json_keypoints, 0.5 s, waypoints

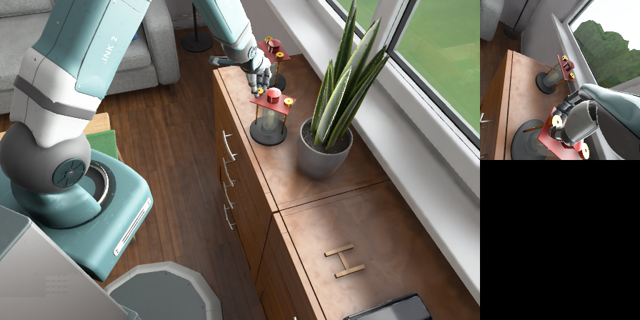R 625 -155 162, -3 -13 -99, 99 -12 -2, 16, tips 13 29 124, 21 61 125, 4 60 125. Base. Camera -91 -354 810, 56 19 -80, 37 -93 3
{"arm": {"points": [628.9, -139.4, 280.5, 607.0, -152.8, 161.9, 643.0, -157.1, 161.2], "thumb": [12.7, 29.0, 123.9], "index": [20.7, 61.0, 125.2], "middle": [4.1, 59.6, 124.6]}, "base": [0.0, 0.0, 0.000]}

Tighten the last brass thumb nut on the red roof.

{"arm": {"points": [629.1, -148.1, 280.1, 615.0, -153.5, 160.6, 635.7, -157.8, 160.2], "thumb": [19.3, 56.7, 114.1], "index": [19.9, 43.2, 118.3], "middle": [4.4, 52.1, 121.7]}, "base": [0.0, -0.1, 0.000]}
